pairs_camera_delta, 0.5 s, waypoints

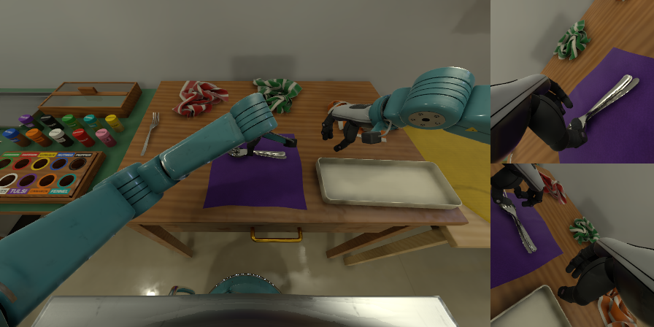R 235 -60 486, 0 57 82, -34 -77 54, 28, tips 15 25 124, 21 68 125, 4 68 125. L 14 -53 544, -11 57 82, -5 82 -58, 13, tips 18 -27 106, 18 -67 108, 6 -44 74. Base. Head 0 55. Camera 1291, 0 -57 -82

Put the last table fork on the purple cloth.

R: position x=+0 y=+0 z=+0 grip=-1 thumb thumb_x=+0 thumb_y=+0 thumb_z=+0 index index_x=+0 index_y=-1 index_z=+0 middle middle_x=+0 middle_y=+0 middle_z=+0 | L: position x=-147 y=-30 z=+8 rotation rx=-2.3 ry=+22.8 rz=+24.2 grip=+1 thumb thumb_x=+0 thumb_y=+1 thumb_z=+0 index index_x=+0 index_y=+0 index_z=+0 middle middle_x=+0 middle_y=+0 middle_z=+0
